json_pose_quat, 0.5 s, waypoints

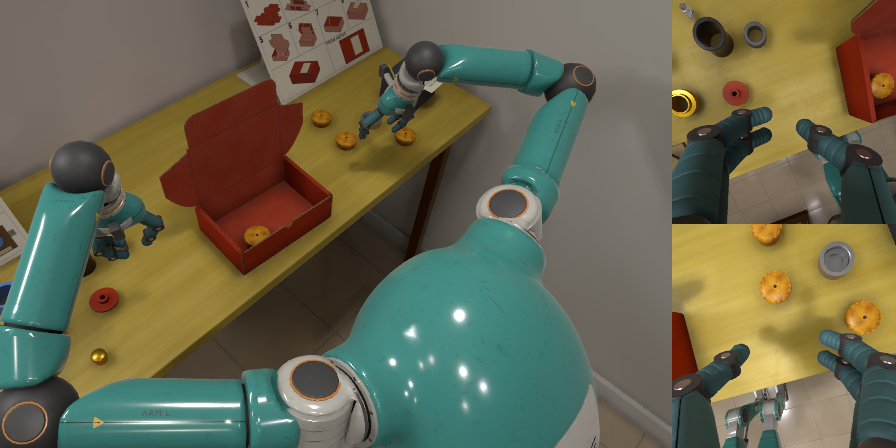R 469 -326 118, 36 -2 -93, -21 -98 -6, 68, tips 0 -43 146, 12 42 146, -12 41 147. L 505 258 172, 17 -14 -97, -36 -93 7, 23, tips 0 21 145, 12 -19 146, -12 -19 146. Base. Camera -80 407 883, 42 -47 -78, -70 -71 5
{"right": {"position": [0.469, -0.326, 0.118], "rotation": [0.012, -0.977, 0.110, -0.180], "gripper": 0.068, "thumb": [0.000, -0.043, 0.146], "index": [0.012, 0.042, 0.146], "middle": [-0.012, 0.041, 0.147]}, "left": {"position": [0.505, 0.258, 0.172], "rotation": [0.054, 0.977, -0.180, 0.099], "gripper": 0.023, "thumb": [0.000, 0.021, 0.145], "index": [0.012, -0.019, 0.146], "middle": [-0.012, -0.019, 0.146]}, "base": [0.000, 0.000, 0.000]}

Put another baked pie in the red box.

{"right": {"position": [0.477, -0.457, 0.100], "rotation": [-0.005, -0.970, 0.152, -0.190], "middle": [-0.012, 0.042, 0.147]}, "left": {"rotation": [0.053, 0.977, -0.180, 0.099], "gripper": 0.024, "index": [0.012, -0.020, 0.146], "middle": [-0.012, -0.020, 0.146]}}
